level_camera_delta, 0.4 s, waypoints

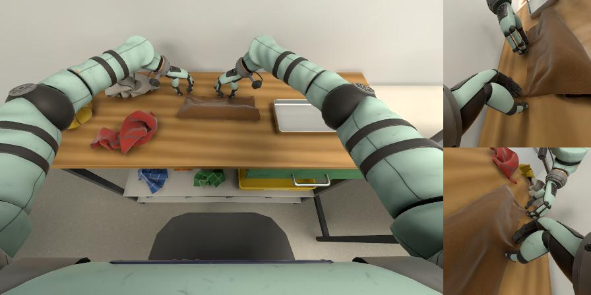R 18 490 488, -3 100 1, -99 -3 16, 24, tips 13 21 105, 18 57 105, 4 57 105. L -143 492 506, 3 100 -5, -87 0 -49, 19, tips 13 -24 104, 18 -55 105, 4 -55 105. Base. Head 0 55. Camera 1354, 0 88 47, 100 0 0

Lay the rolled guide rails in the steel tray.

R501479500500500500507t500497500i500503500m500503500 L499480501500500500506t500502500i500497500m500497500 B500500500 E499500
